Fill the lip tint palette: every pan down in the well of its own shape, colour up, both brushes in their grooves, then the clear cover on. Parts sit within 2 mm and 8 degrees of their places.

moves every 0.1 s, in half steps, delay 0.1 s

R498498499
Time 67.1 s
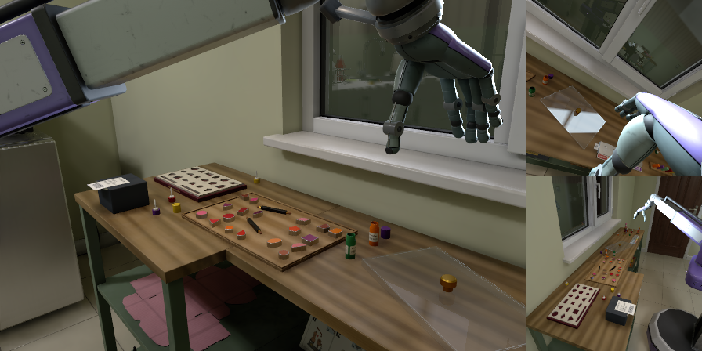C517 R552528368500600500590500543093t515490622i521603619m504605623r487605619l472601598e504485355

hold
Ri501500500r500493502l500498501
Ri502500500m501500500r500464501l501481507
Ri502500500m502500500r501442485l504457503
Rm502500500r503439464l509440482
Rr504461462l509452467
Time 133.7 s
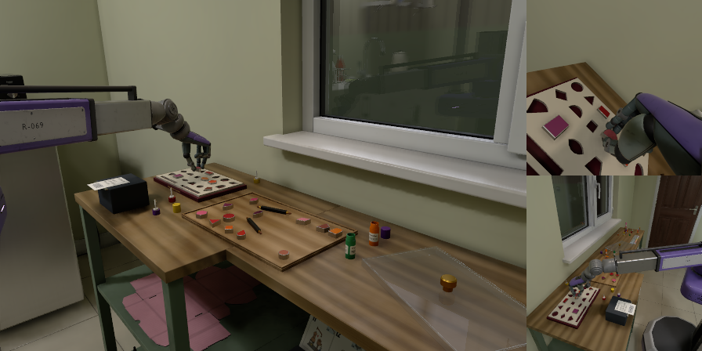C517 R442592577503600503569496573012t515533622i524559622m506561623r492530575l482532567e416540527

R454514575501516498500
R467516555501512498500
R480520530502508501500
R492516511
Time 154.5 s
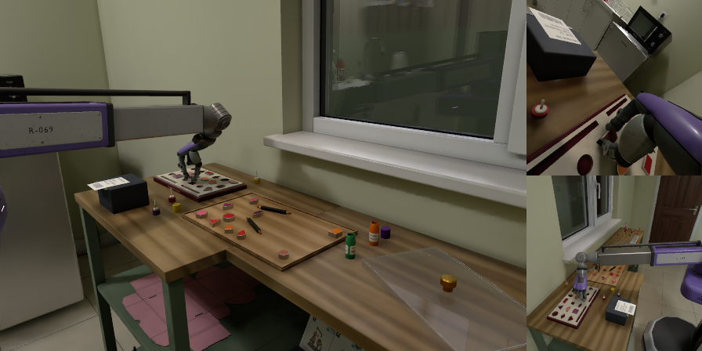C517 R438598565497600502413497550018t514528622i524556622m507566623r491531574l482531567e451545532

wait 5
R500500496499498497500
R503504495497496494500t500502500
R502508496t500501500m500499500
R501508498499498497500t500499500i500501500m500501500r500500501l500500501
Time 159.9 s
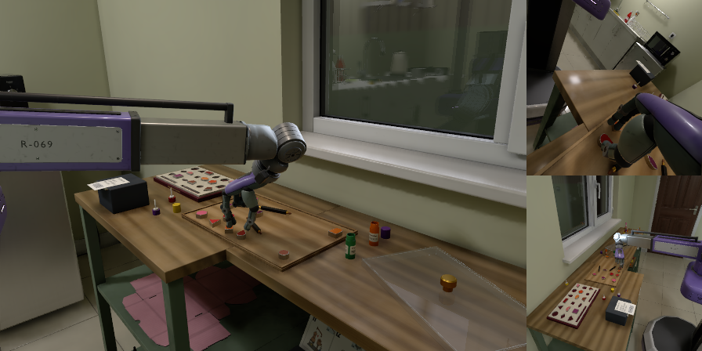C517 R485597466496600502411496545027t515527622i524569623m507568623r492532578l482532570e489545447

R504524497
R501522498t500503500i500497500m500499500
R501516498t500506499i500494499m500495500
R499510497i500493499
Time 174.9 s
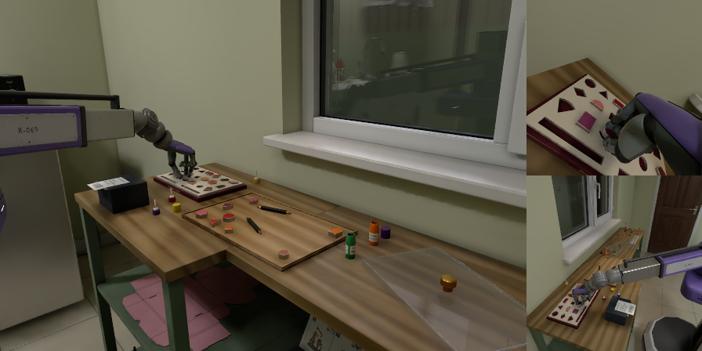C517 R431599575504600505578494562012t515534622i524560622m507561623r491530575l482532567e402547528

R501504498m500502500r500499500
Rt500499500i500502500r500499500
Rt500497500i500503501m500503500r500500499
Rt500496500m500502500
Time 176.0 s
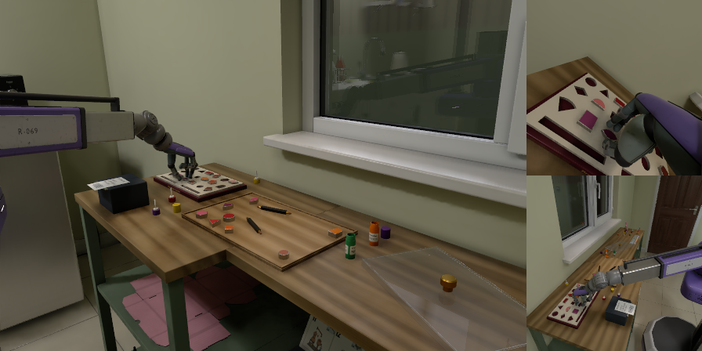C517 R431600575505600505578493562020t515530622i524563623m507565623r492530575l482532567e402548528

R503472490500498500500t500496501i500502500m500502500
R515464472500492500500t500495500i500506500m500505500r500500501l500500502
R527466449500486500500t500494500i500509500m500508500r500501502
R539472426500480500500i500508500l500501502
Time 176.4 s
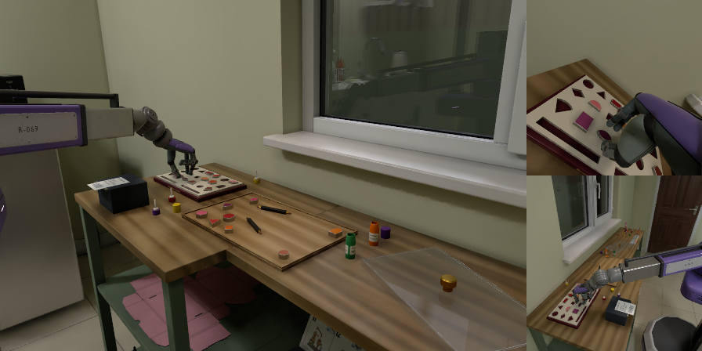C517 R432596573505600505577493564025t515526623i524566623m507567623r492531576l482532567e403545526

R546476411499478502500l500501502
R553482404499476502500
R555486400499474502500
R557490396498472499500l500500501
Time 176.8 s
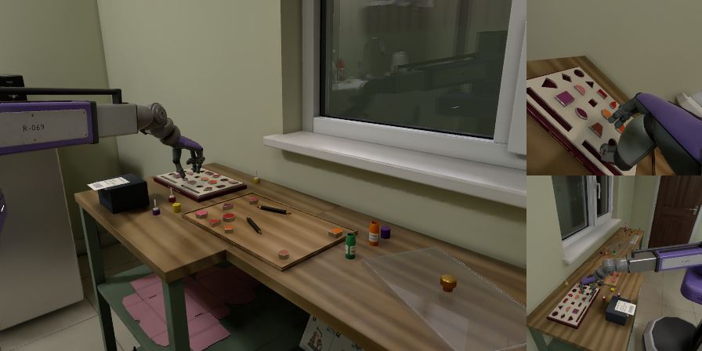C517 R441592557503600505567494574037t515522622i524573623m507573623r492532578l482532570e413541509

R557492396498472499500
R557494396497474501500
R556496398497474501500
R556498398497472501500
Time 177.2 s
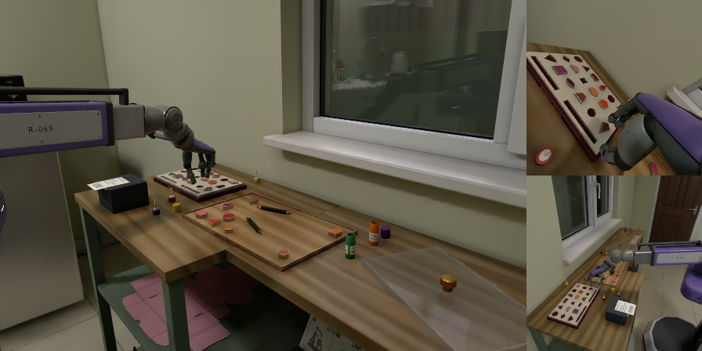C517 R452590538502600505552495585037t515521622i524574623m507573623r492532578l482532570e425539489

R555502396497472501500
R555504396497474501500
R557506396498474499500
R555508400498474499500
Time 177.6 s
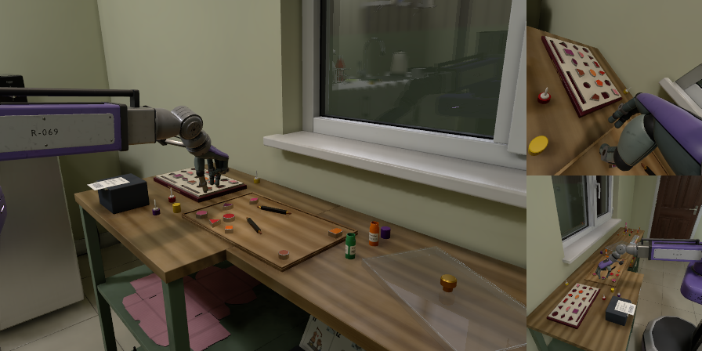C517 R462591518501600504536496593037t515521622i524574623m507573623r492532578l482532570e437539471

R551510407498474499500
R543514419497478501500
R535518433497482501500
R523522456497488501500
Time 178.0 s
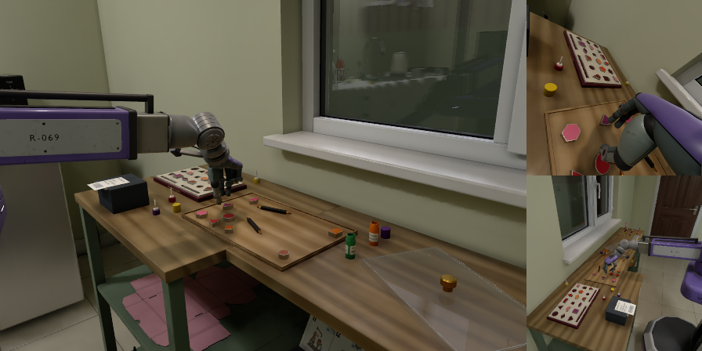C517 R472593500501600504520496598037t515521622i524574623m507573623r492532578l482532570e449541456

R514522473
R507514488
hold
R499500497500500500500
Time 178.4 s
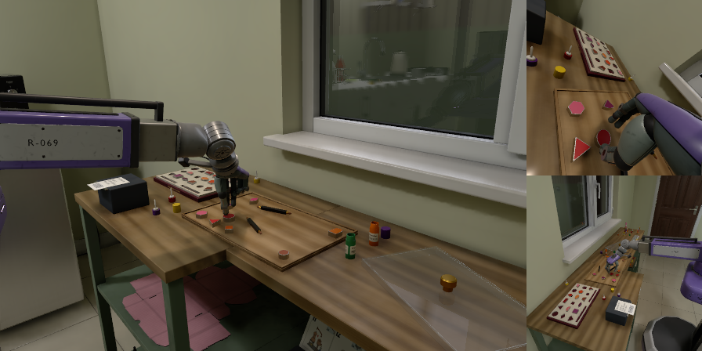C517 R476597494500600503514497599037t515521622i524574623m507573623r492532578l482532570e454544452

hold
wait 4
R498506499500498500500
R498516499
R498522499500498500500
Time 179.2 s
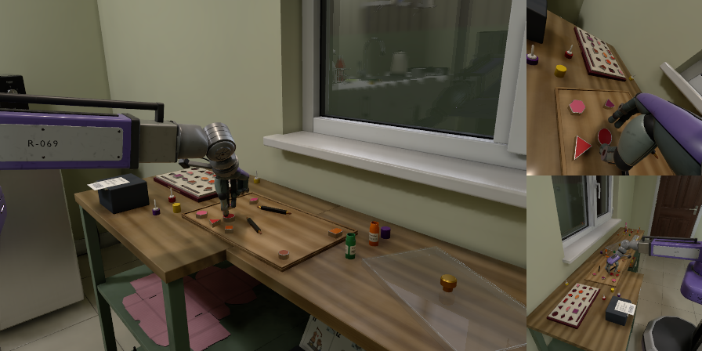C517 R476598494500600503514497599037t515521622i524574623m507573623r492532578l482532570e454545452

R498522499t500503500i500495500m499497500
R498516499t500506500i500492500m499494500
R499510497i500492500m500494500
R499504497t500506500i500492499m500494500
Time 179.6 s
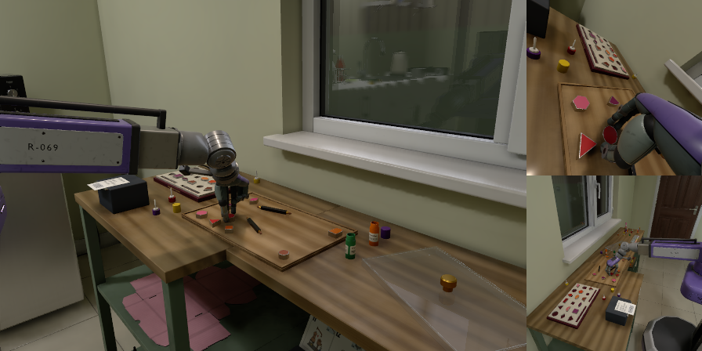C517 R475602494500600503513497599029t515525622i524568623m506570623r492532578l482532570e454548452

Rt500502499i500496499m500498499
Rt500503499r500499498l501500499
Ri499498500l501500498
Rr500499497
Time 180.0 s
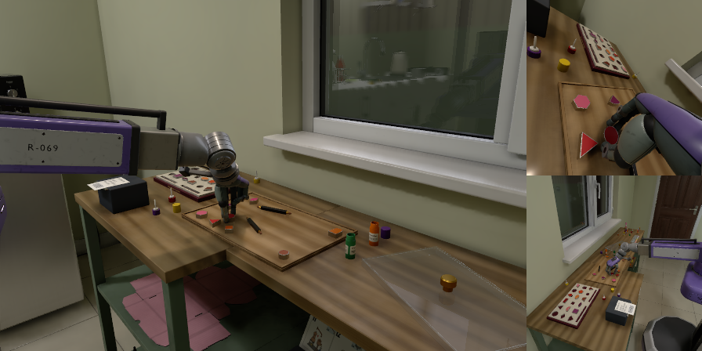C517 R475603494500600503513497599027t515525622i524565623m506568623r492531577l482532569e454549452

hold
hold
R501488498
R499476502
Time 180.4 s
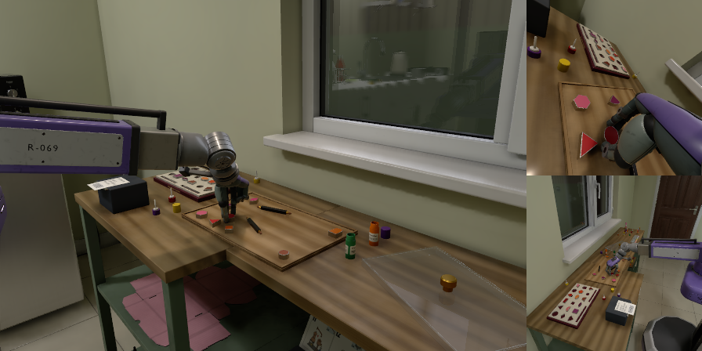C517 R475603494500600503513497599027t515525622i524565623m506568623r492531576l482532568e454549452

R493464512
R489460530
R479462557
R472470580500498500500
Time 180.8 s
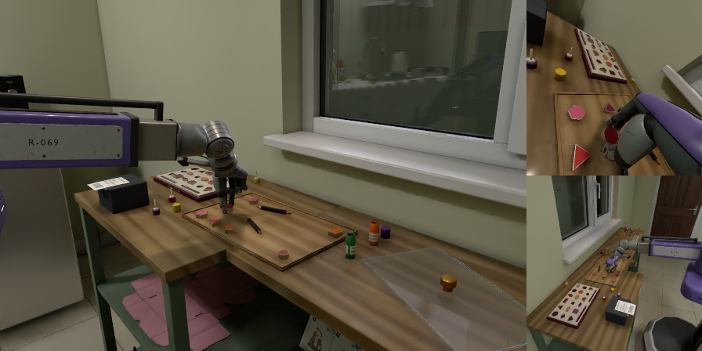C517 R474596498500600502513498599027t515525622i524565623m506568623r492531576l482532568e453544454

R465476597
R461482604
R459484607503498499500
R459488607
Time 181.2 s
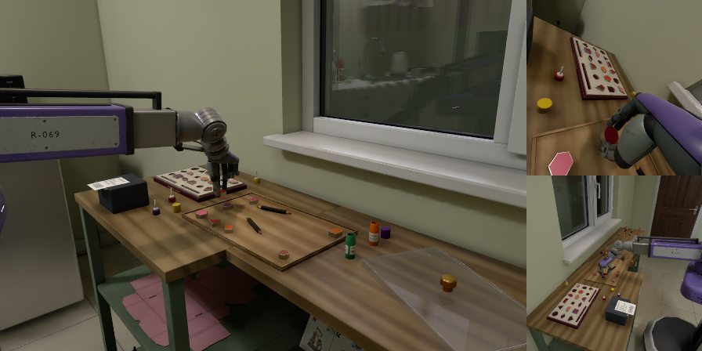C517 R467592516500600502512498599027t515525622i524565623m506568623r492531576l482532568e449540469

R461490608
R461492608
R461492608
R459494607502498501500
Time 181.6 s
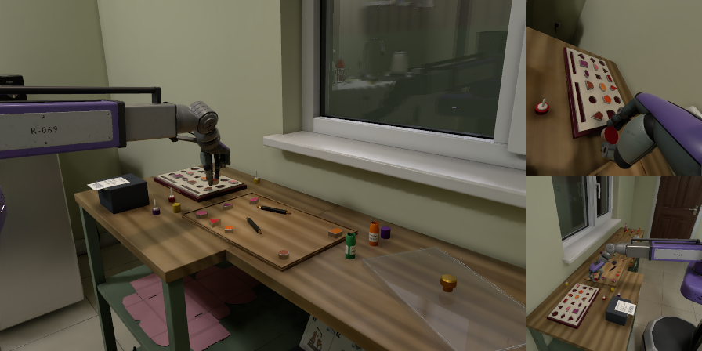C517 R460591538501600502512498599027t515525622i524565623m506568623r492531576l482532568e444539487

R459496607
R461496608
R461498608
R460498606503498499500
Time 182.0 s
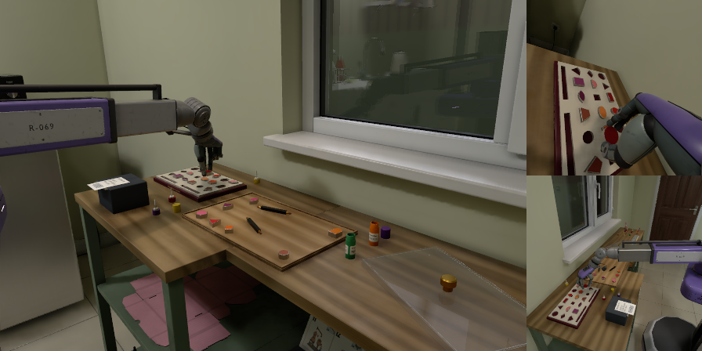C517 R452590559500600502511498599027t515525622i524565623m506568623r492531576l482532568e439539507

R459500607
R461500608
R461504608
R460506606500498500500
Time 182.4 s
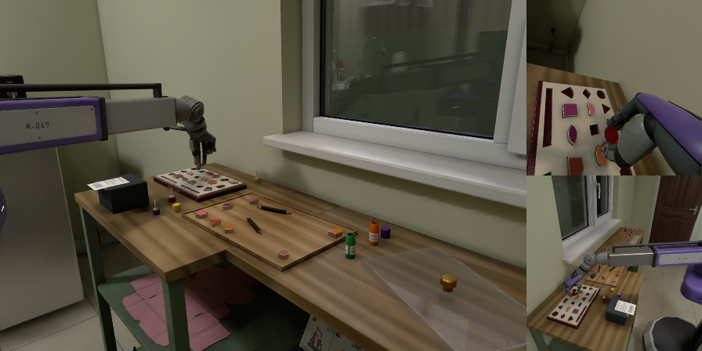C517 R444591581500600502510498599027t515525622i524565623m506568623r492531576l482532568e434539527

R462508602
R465510597
R471512582
R475516564
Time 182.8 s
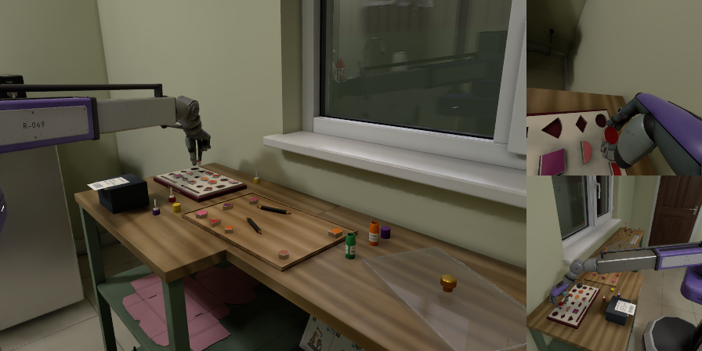C517 R437593601500600502509498600027t515525622i524565623m506568623r492531576l482532568e429541547

R485518537
R490520519
R497514505
hold
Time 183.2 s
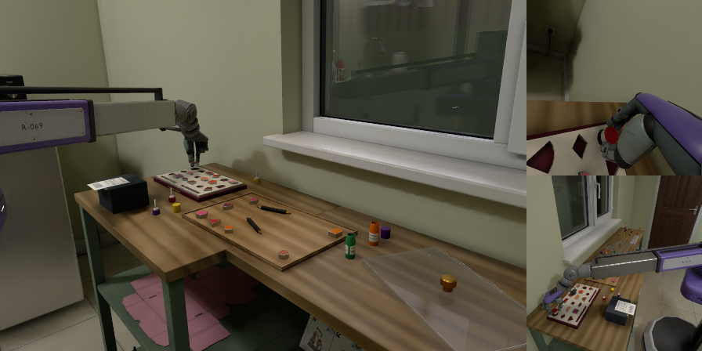C517 R434597608500600502509498600027t515525622i524565623m506568623r492531576l482532568e426544556

hold
hold
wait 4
R501500498502500501500
R501504498501502503500t501503499i500499500m500499500l501500500
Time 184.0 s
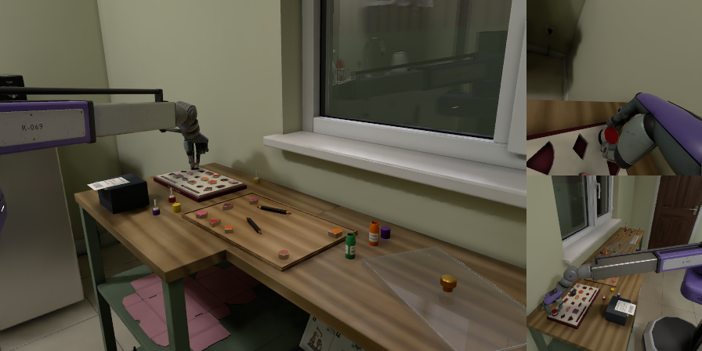C517 R434598609500600502509498600027t515525622i524565623m506568623r492531576l482532568e426545556

R501508498t500501500l501500500
R500508500t500499500i500501500m500501500r500500501l499500500
R498506499r500500501l500500501
R499504497t500499500i500501500m500502500r500501500
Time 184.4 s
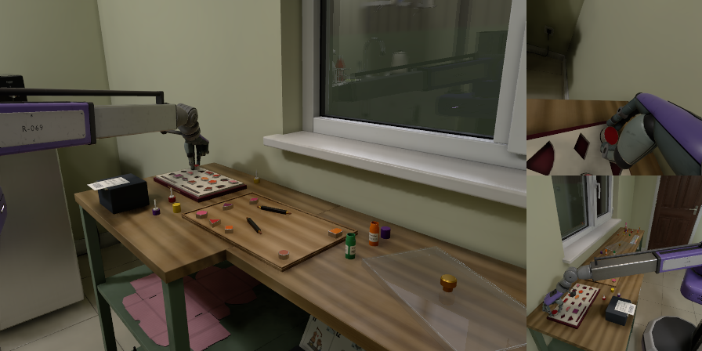C517 R434600609499600503510498599028t515524623i524566623m506569623r492531576l482532568e426547556

R499500497t500499500i500502500r500500499l501500500
Rt500496500i500503500m500503500r500500499
Rt500494500i500504500m500503500
Rt500493500m500502500
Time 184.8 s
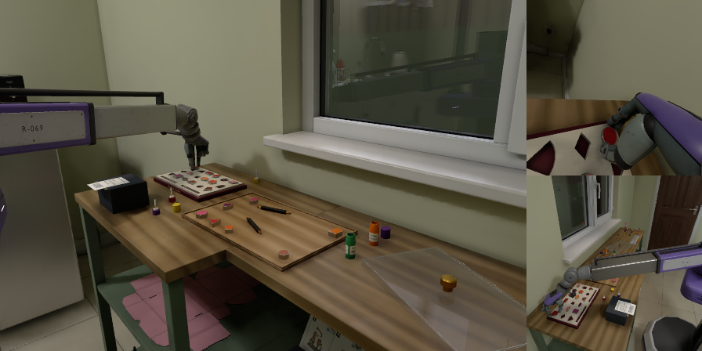C517 R434600609499600502510498599031t515523622i524568624m506571623r492531576l482532568e426548556

Rt500494500
hold
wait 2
R501484494
R506472485t500501500i500498499m500498500r499500502l500501503
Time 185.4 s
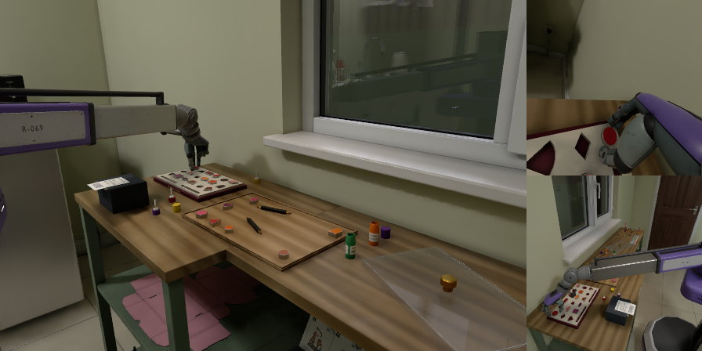C517 R434600609499600502510498599038t515518622i524571623m506572623r492531576l482532568e426548556

R515466463t500506500m500496500
R525472439i500499500
R536478415t500506500
R543480401t500501500i500501500
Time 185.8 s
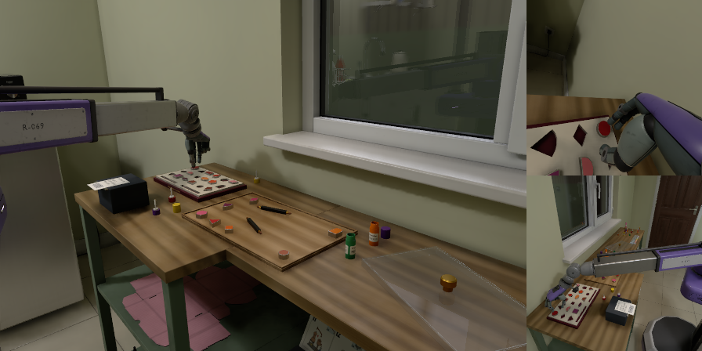C517 R437595603499600503510497599032t515522622i524569623m506569623r491531578l482532570e428543550

R548484392t500502500i500499500m500499500r500500498l501500499
R550486388500498500500m500501500r501500500l500500501
R550488388t500502500m500499500r500500499l500500501
R551490387t500502500m500501500r500500501
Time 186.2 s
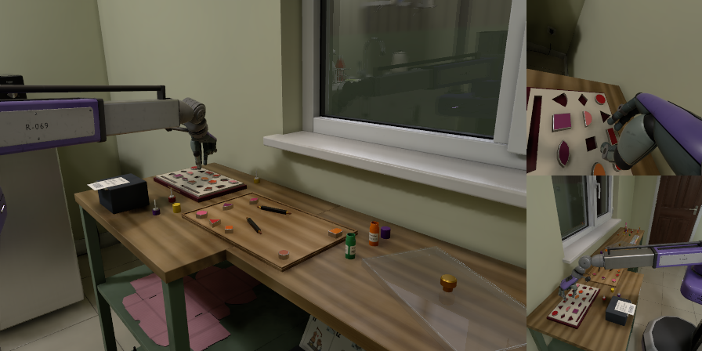C517 R446593583499600503509497600029t515524622i524569623m506568623r491531578l482532570e435541531

R549492386r499500500
R548494387r500500499
R548494387r500500499
R550494388
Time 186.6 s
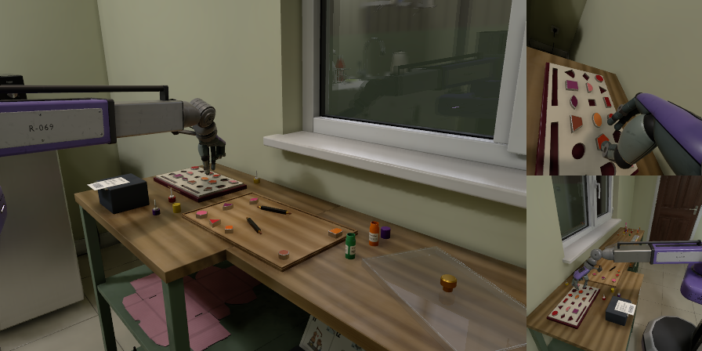C517 R456591561499600504509496600028t515526622i524568623m506569623r491531578l481532570e442540511

R550494388498498499500
R551496387
R549496386
R549496386500500500500
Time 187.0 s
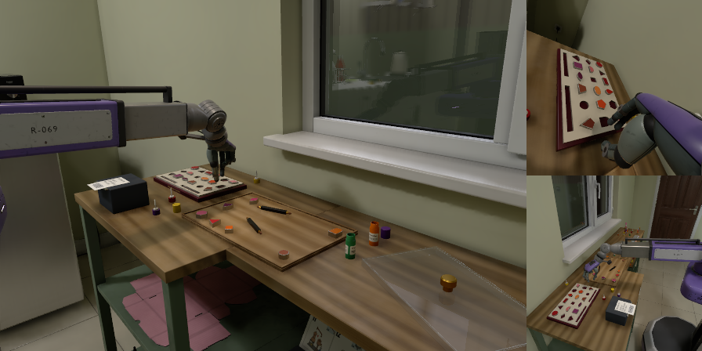C517 R465591540500600503508497600028t515526622i524568623m506569623r491531578l481532570e450539491

R550498388
R550498388
R550500388498498499500
R549500386
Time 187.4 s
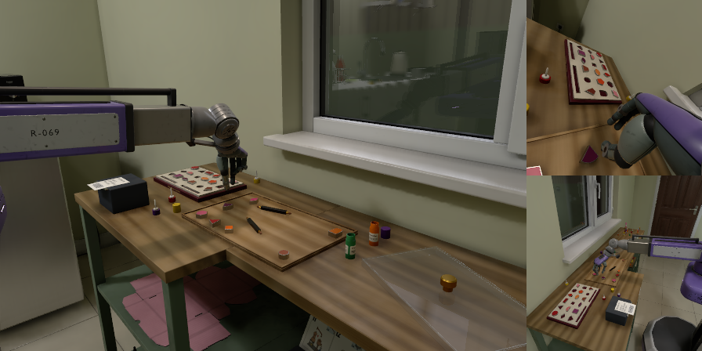C517 R475590518500600504508496600028t515526622i524568623m506569623r491531578l481532570e457539472

R550500388
R551500387
R550502388
R549502386
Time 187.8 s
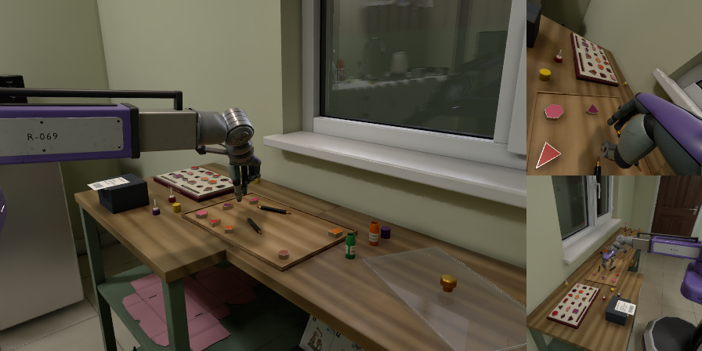C517 R485591496500600504507496600028t515526622i524568623m506569623r491531578l481532570e464539454

R549504386
R551504387500498500500
R550506388
R550506388
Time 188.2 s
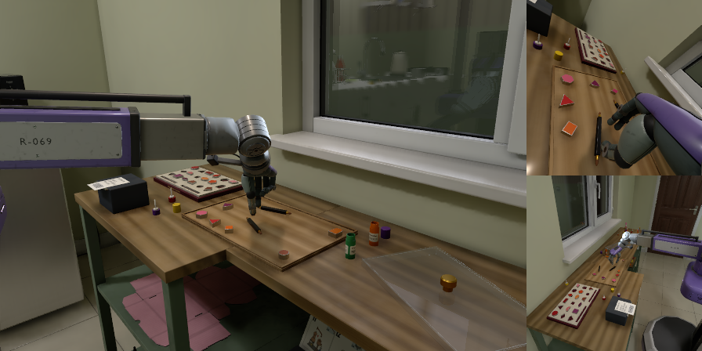C517 R494591475500600504507496600028t515526622i524568623m506569623r491531578l481532570e472540436

R548508392
R546508395
R541512409
R534514423
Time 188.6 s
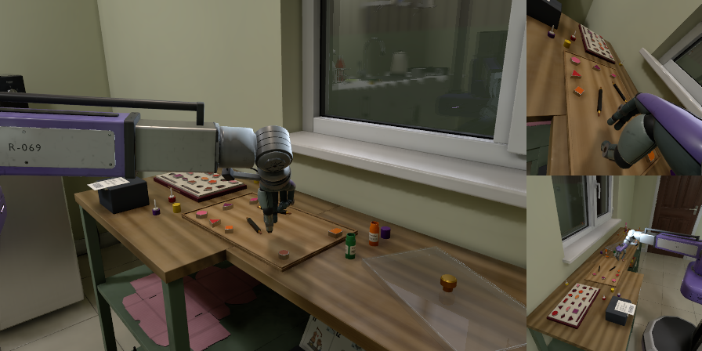C517 R504593453500600505506495600028t515526622i524568623m506569623r491531578l481532570e481541419

R523518447
R513518466498498499500
R506512485
hold
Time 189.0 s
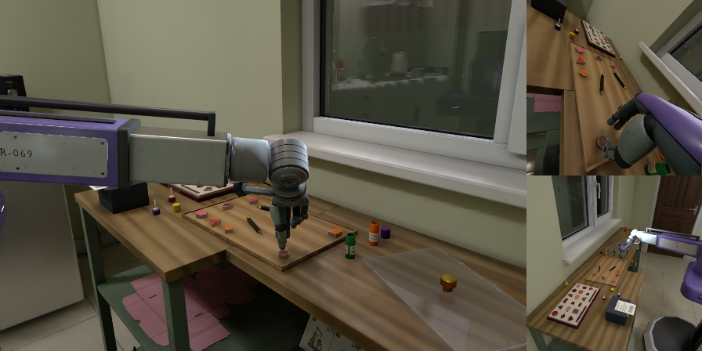C517 R509596442500600505506495600028t515526622i524568623m506569623r491531578l481532570e486544409

R500500500
hold
hold
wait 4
R496508498500498500500
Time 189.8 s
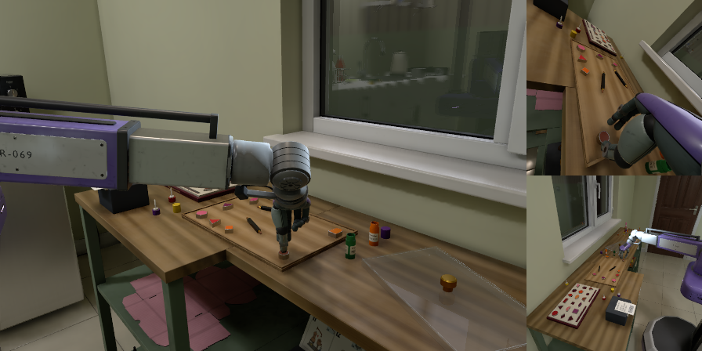C517 R509597441500600504505496600028t515526622i524568623m506569623r491531578l481532570e487545409

R496516498500496500500
R496522498
R498522499t500502500i500497500m500498500
R498516499t500505500i500494500m500495500
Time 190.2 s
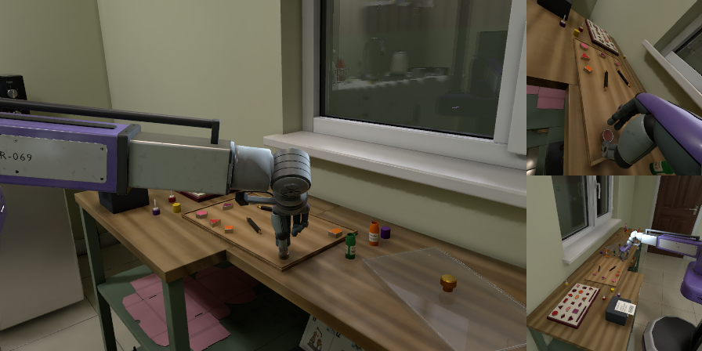C517 R509601441500600504504496600028t515526622i524568623m506569623r491531578l481532570e487547409

R500510500i500494500m500495500
Rt500505500i500494499m500495500
Rt500505500i500495499m500495500
Rt500501500i499500500m500499500
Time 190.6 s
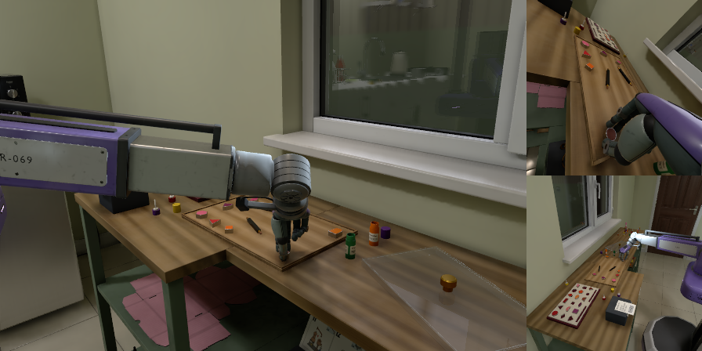C517 R509603441500600504504496600018t515530622i524562623m506564623r491531578l481532570e487549409

Rt500502499i499500500r500500498l501500499
R499500497r500499497l501500498
Rm500499499
Rr500499497l501500498
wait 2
R498486499
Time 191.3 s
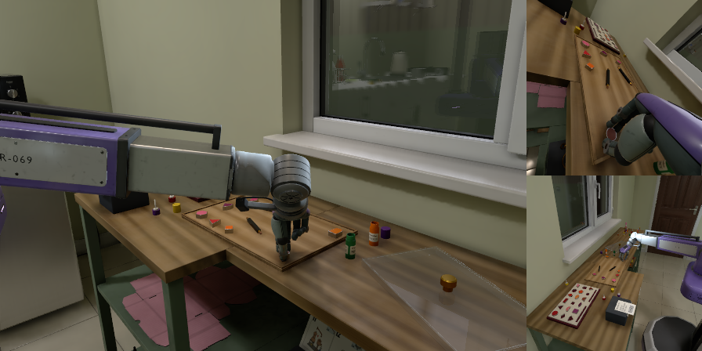C517 R509603441500600504504496600018t515530622i524562623m506564623r491530575l482532567e487549409

R496474503
R489464517500498500500
R479460536500496500500
R467462562500494500500
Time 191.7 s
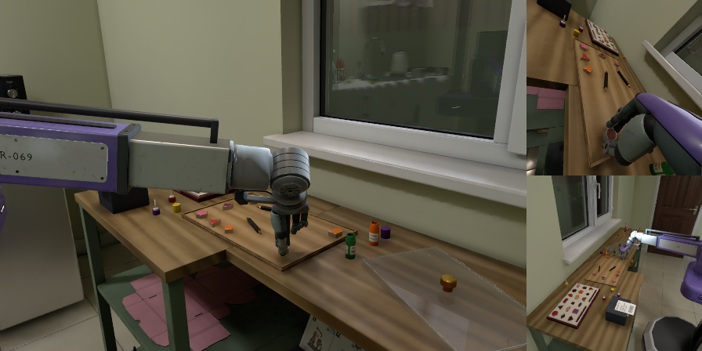C517 R508599442500600504503496600018t515530622i524562623m506564623r491530575l482532567e486546410

R455470582500492500500
R446478598500492500500
R442482605502492501500
R442486607502490501500
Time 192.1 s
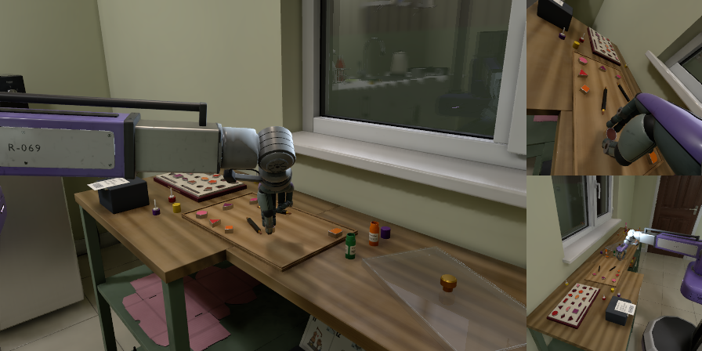C517 R501593457500600503499497600018t515530622i524562623m506564623r491530575l482532567e480541422

R442490605502490501500
R442492605500490500500
R440492606503492499500
R441494609503492499500
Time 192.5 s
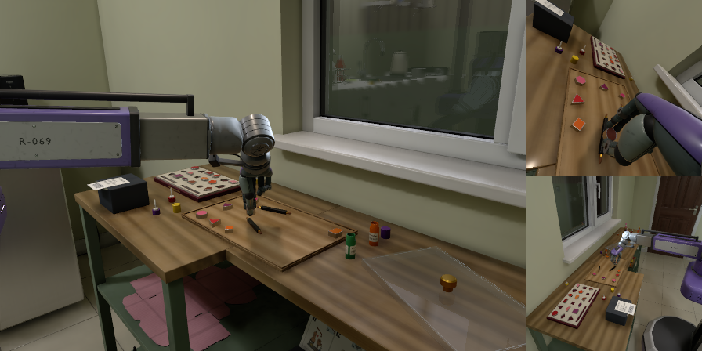C517 R489591478500600503492497600018t515530622i524562623m506564623r491530575l482532567e472539440

R440494606502492501500
R442496607502490501500
R442496607502490501500
R442498605503490499500
